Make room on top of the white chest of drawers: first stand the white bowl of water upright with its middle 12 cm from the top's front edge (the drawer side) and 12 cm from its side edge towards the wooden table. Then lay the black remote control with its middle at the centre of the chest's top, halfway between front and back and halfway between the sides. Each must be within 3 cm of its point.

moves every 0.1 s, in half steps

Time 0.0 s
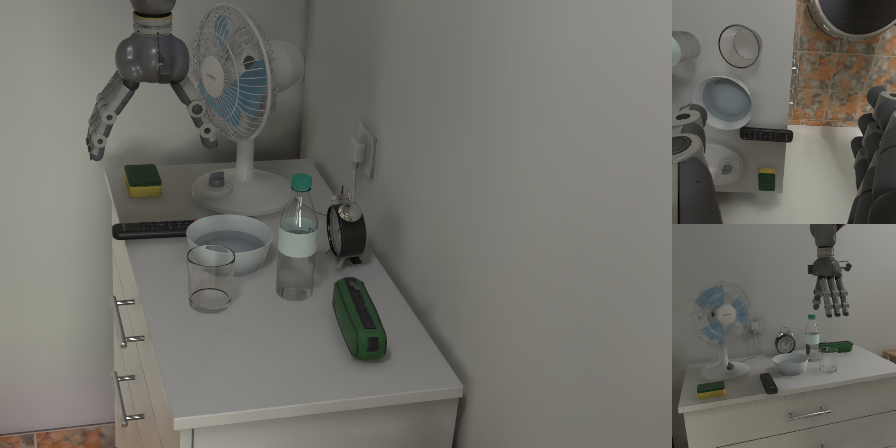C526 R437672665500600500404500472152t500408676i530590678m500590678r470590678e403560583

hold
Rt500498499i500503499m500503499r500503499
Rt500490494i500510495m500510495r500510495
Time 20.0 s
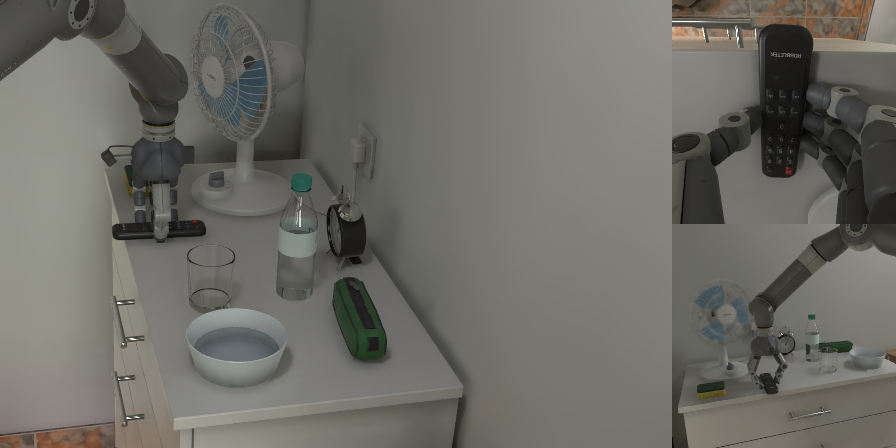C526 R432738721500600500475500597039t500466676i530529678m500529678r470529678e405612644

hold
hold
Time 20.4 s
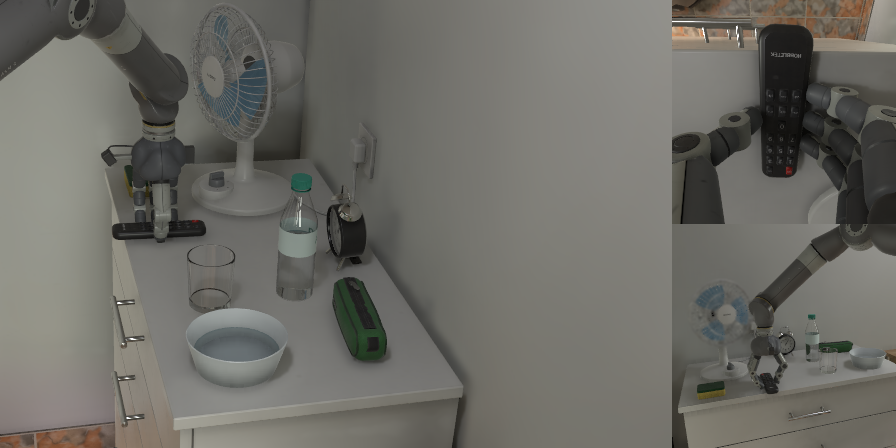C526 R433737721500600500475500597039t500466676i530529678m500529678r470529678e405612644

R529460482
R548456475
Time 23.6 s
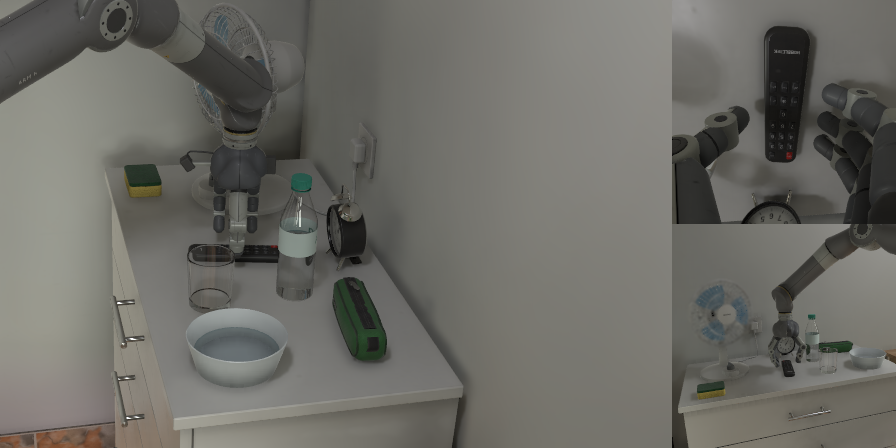C526 R470731702500600500490500600070t500452676i530545678m500546678r470546678e421612633

R500502500
R500506500
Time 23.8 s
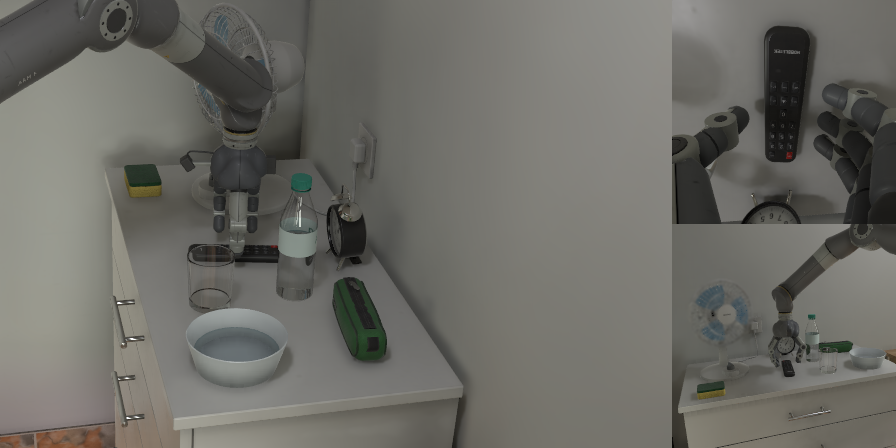C526 R470731702500600500490500600070t500452676i530546678m500546678r470546678e421612633

R501508502
R501510502
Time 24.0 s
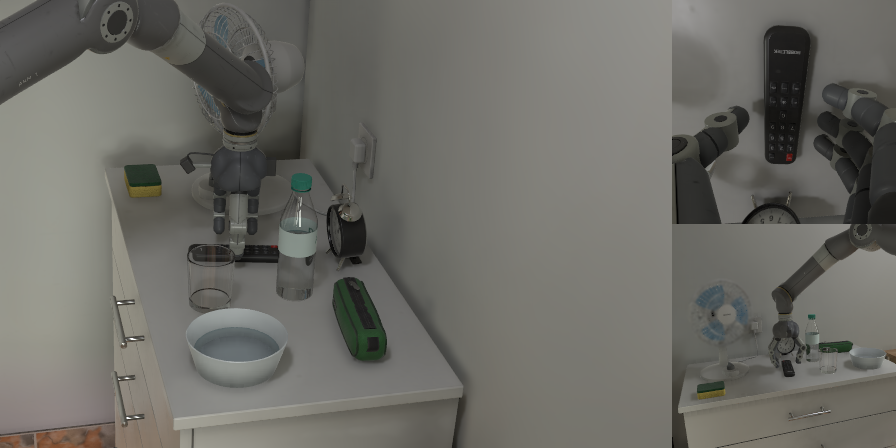C526 R470732703500600500490500600070t500452676i530546678m500546678r470546678e421613633

R500510500
R499510498
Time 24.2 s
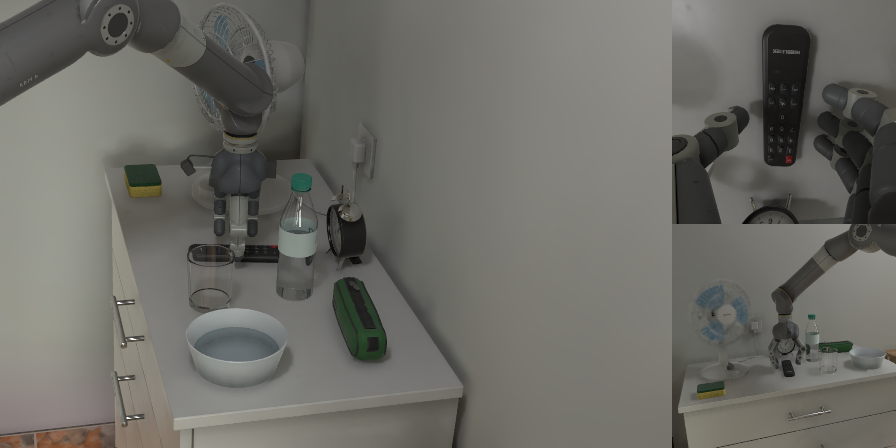C526 R470733703500600500490500599070t500452676i530546678m500546678r470546678e421614633

R499510498
R500510500
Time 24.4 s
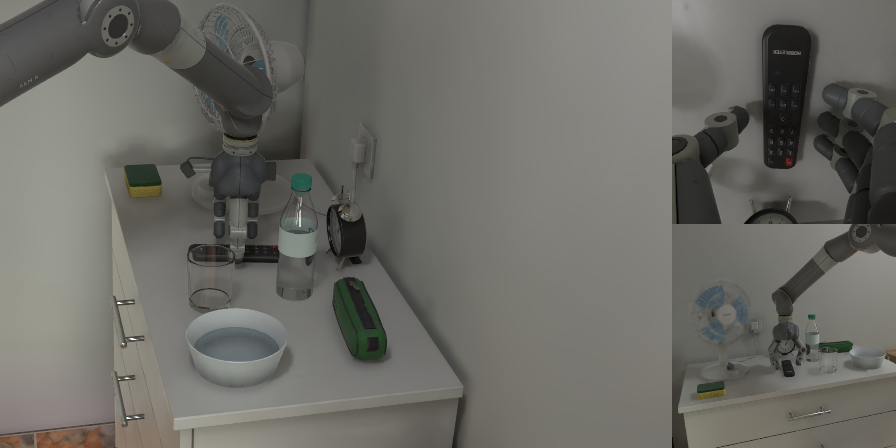C526 R470734702500600500490500599070t500452676i530546678m500546678r470546678e422614633

R500510500
R500510500
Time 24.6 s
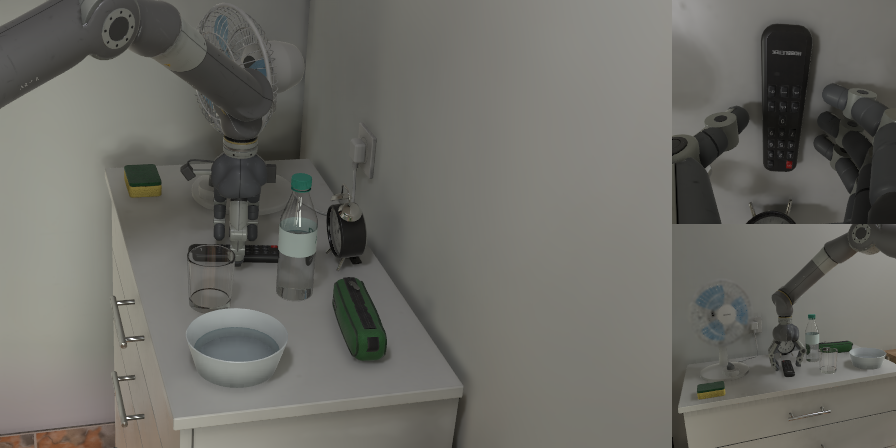C526 R470736703500600500490500599070t500452676i530546678m500546678r470546678e422615633

R500508500
R500508500
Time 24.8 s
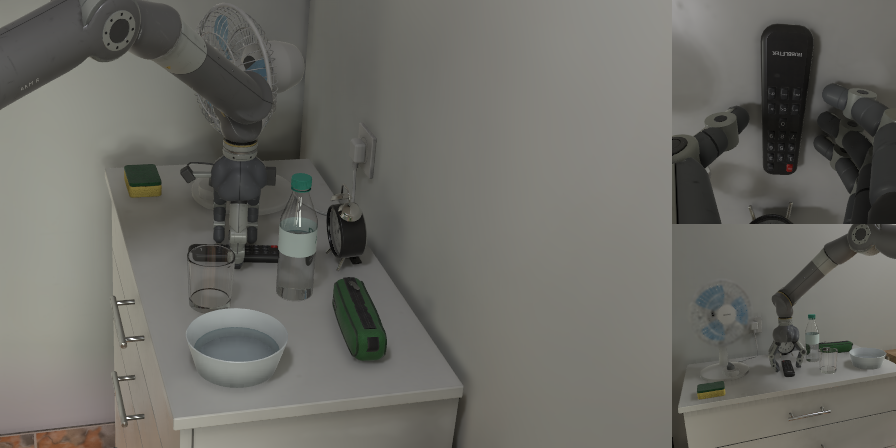C526 R470737703500600500490500599070t500452676i530546678m500546678r470546678e422616634

R500508500
hold
